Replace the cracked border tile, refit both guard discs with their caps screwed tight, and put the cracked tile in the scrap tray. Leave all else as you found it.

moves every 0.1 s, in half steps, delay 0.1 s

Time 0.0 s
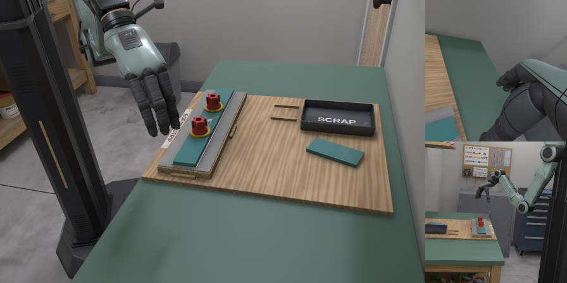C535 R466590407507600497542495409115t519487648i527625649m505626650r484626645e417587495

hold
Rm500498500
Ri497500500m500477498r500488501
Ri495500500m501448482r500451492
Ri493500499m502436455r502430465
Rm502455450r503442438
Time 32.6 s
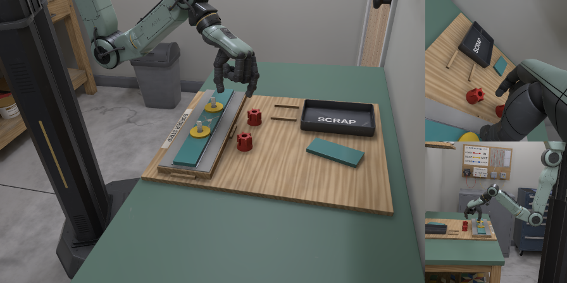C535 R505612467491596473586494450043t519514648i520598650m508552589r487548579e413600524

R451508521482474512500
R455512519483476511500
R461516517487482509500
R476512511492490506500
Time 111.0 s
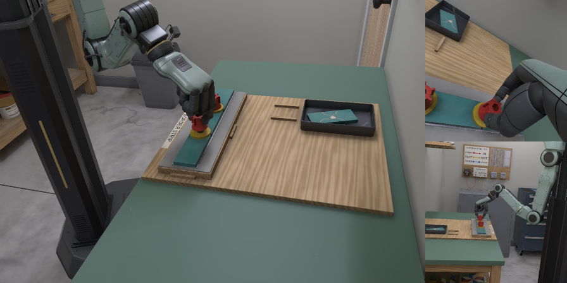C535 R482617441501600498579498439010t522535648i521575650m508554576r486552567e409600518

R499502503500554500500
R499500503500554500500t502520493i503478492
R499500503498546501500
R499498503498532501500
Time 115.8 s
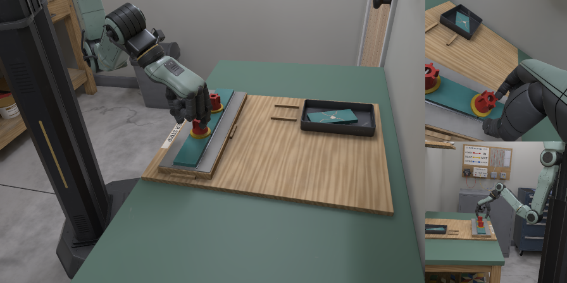C535 R476617439500600500589500454026t520526648i519590650m508553589r487548580e409600515

R468500521500490500500i500496500
R481502532500490500500i500495500
R496502537501490502500i500494499
R513502537501488502500
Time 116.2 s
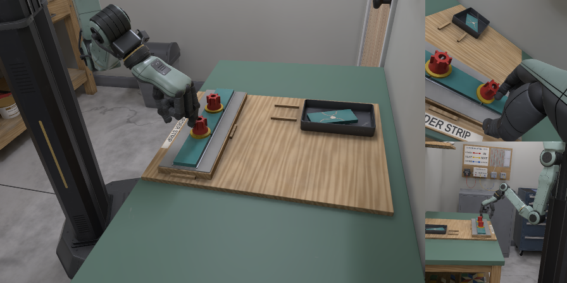C535 R470617443501600500592499461026t520526648i519588650m508553589r487548580e406600519

R526502531501488502500i500498499
R534502515500488500500
R537500501500488500500
R533500485500490500500i499502501
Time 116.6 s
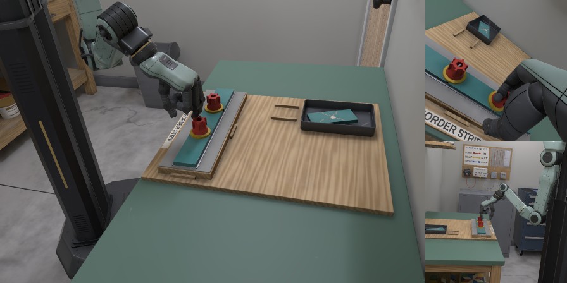C535 R474618449500600500595500469023t520526648i520583649m508553589r487548580e407600520

R529502471500490500500i499503501
R516502460500490500500i499505501
R506502455500490500500i498506501
R507506471
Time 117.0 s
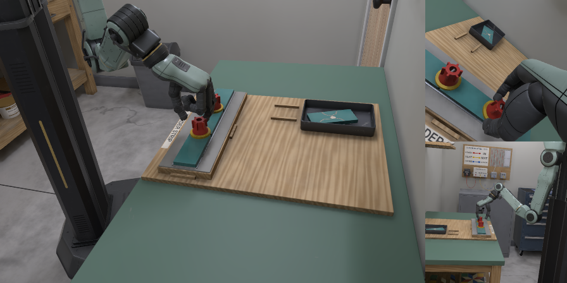C535 R480618445500600500598500478024t520526648i520585650m508553589r487548580e411599512

R514508493
R512506504
Ri500499499
Ri500498499
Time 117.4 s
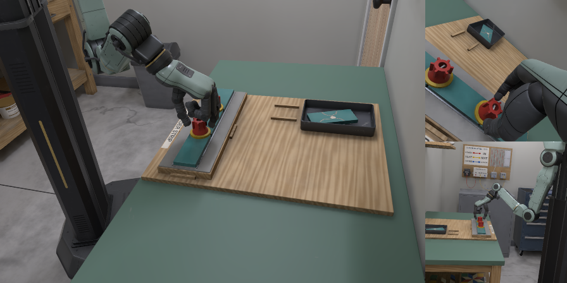C535 R482619441500600500598500480026t520526648i519588651m508553589r487548580e413598509

hold
R500500500500498500500i500498500
R498498501500492500500t500504500i501495500
R498498501499488498500t500507500i501492500
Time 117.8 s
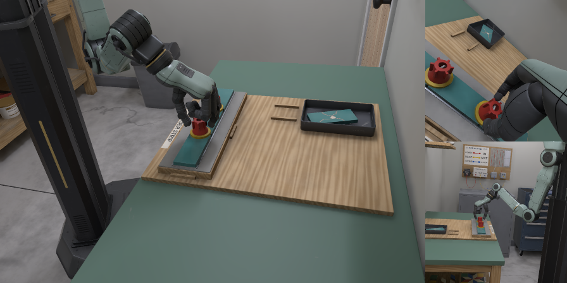C535 R483619441500600500598500481025t520526648i519586650m508553589r487548580e413598509

Rt499510500i501490500
R499498498502498499500t500503500i500499500
Rt501504499i501494498m500500499r500500499
Rt501512496i502485495m500499496r500500496
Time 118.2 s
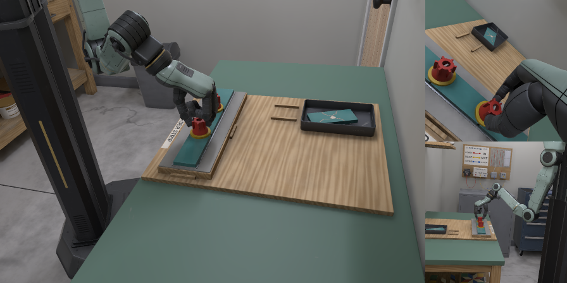C535 R482619441501600500599500486013t520534648i520579650m508553589r487548580e413598508

R500500500t502522493i504477492
R500500500498502501500t501520494m500500496r500500496
R500498500500516500500t501521493i504477492m500500496r500500497
R500498500500532500500t501522493i503476492m500500496r500500497
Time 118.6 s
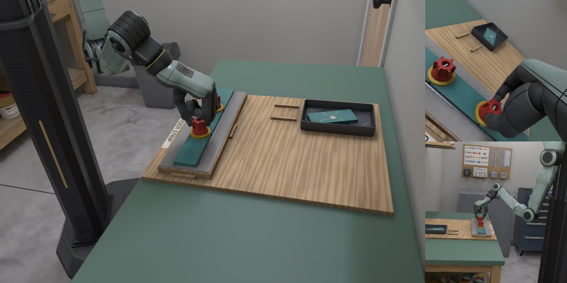C535 R482619441500600500599500485009t520536647i521576649m508552585r487548576e413598508

R500500500500548500500t502524493m500500496r500501497
R498500501500562500500t503524492i504476491m500500496r500501497
R498500501500568500500t504527491i505475491m500500496r500501497
R500500500498568501500t504526491i505474490m500500497r500501497
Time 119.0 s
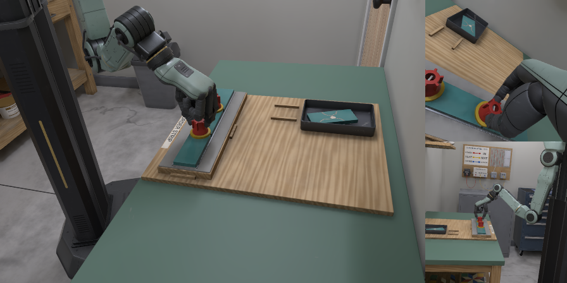C535 R483619441500600501588500452009t519536648i521576649m508553580r487549572e411600515

R500500500498568501500m500501497
R501500502500568500500r500501498
R501500502500560500500
R500500500500548500500
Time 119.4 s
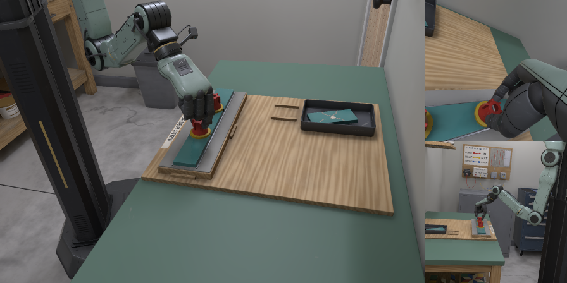C535 R482619441501600500551500414009t518536648i524575649m508553576r486550568e410600520

R500500500500534500500
R500500500499520503500t508527491m500501500r500501500
R500500500499510503500t509524492i501478492
Rt509527491i501475490
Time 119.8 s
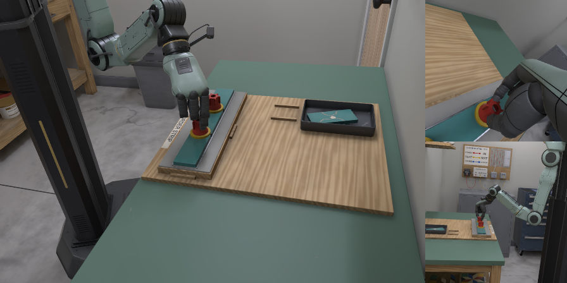C535 R482619441500600500526500404009t516536648i524575649m508554576r486551568e412600520

Rt510527490
Rt510527491
R497500499500502500500i504476491
R497500499500512500500
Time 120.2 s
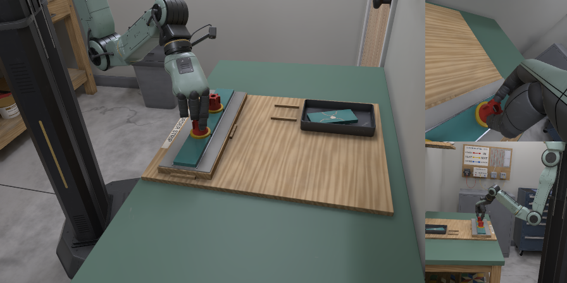C535 R483619441500600500525500403010t517536648i521575649m509554576r486552568e412600520

R498500501500522500500
R498500501500518500500
hold
R497500499t512527490
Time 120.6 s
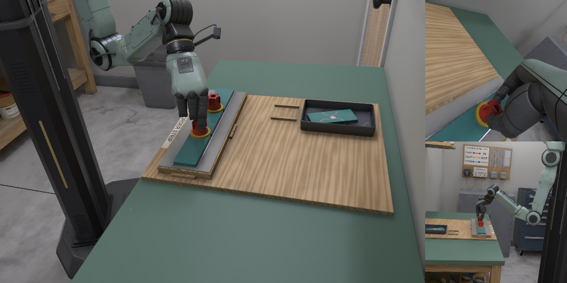C535 R483619441501600500516500401010t515536648i521575649m509554576r486552568e413600519

hold
Rt510521494i503482494
R497500499502502499500t504507499i501494499
Rt500499500i499500500
Ri499501500
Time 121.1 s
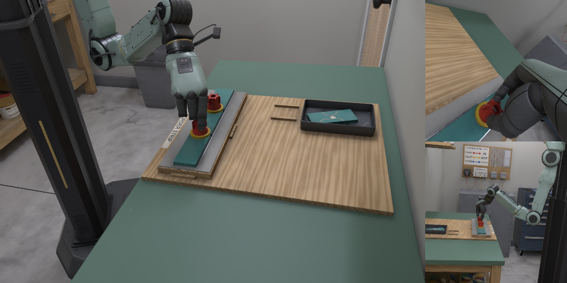C535 R483619441501600500515500401011t515535648i522576650m508554576r486552568e413600519

R498502501500502500500
Rt501500500i499501500
R497496499t501498500i499503500
R497478499t503492500i498509500m500499504r500499503
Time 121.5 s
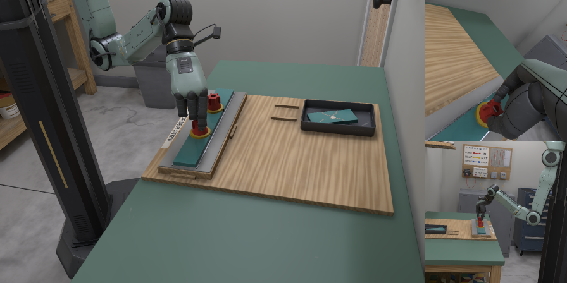C535 R483619441502600500515500401013t514533648i521577649m508554576r486552568e413600519

R496456501t505487501i498515500m500498508r500499506
R491436497493498497500t505486501i499518500m500498509r500499506
R486426490487496495500t503489501m499500507r500499506
R469426480480494492500t500491500i500509500m499500505r500498505
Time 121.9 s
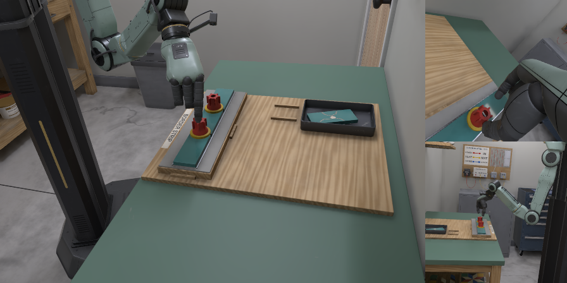C535 R481608440503600497516496401035t519520649i519595650m508552585r487550574e415599518

R450432466474492491500t500491500i500507500m500500504r500498505
R437444456472492490500t500490500i500509500
R430458450469492490500t500489500i500510500
R428470447468492488500t500492500
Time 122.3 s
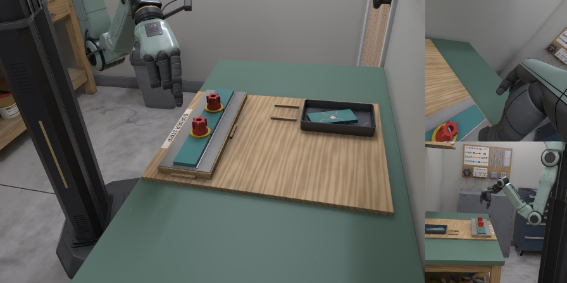C535 R470594431511597478520476405052t520508649i519606650m508552589r487548579e410600520

R427480445469492490500
R438494455476494492500
R454504468484496494500
R476506482491498497500
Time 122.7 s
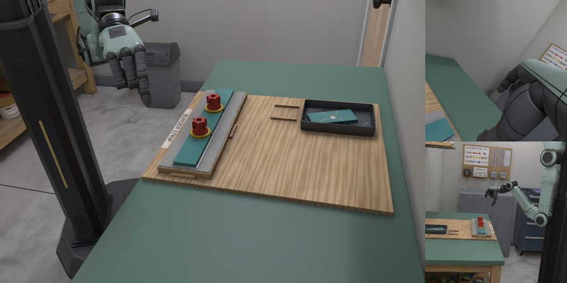C535 R456590420520590461523457413061t519502649i519611650m508552589r487548579e401601529

hold
hold
R500500500
hold
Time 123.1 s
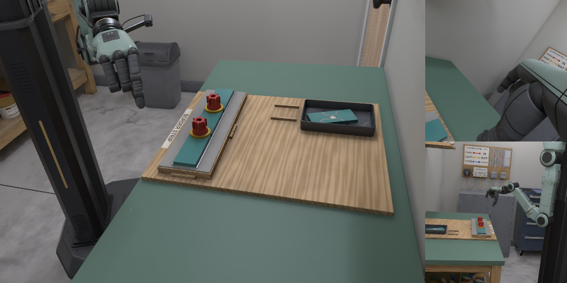C535 R455591418521588458523454414061t519502649i519611650m508552589r487548579e400601532

hold
hold
hold
hold
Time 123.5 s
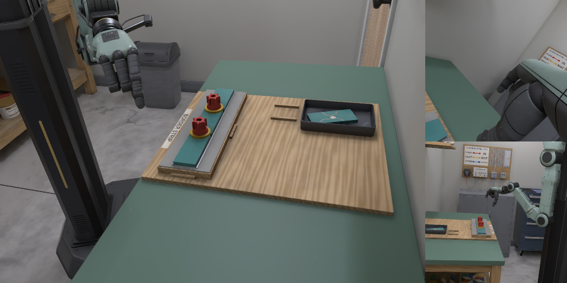C535 R454591418521588458523454414061t519502649i519611650m508552589r487548579e400601532

hold
hold
hold
hold
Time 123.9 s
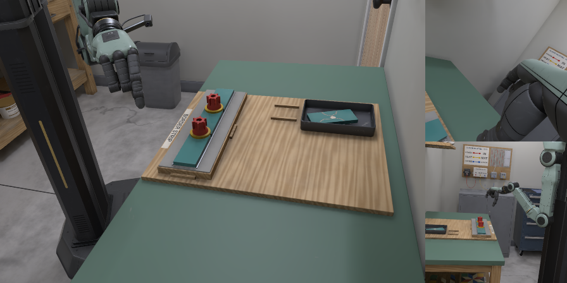C535 R454591418521588458523454414061t519502649i519611650m508552589r487548579e400601532

done
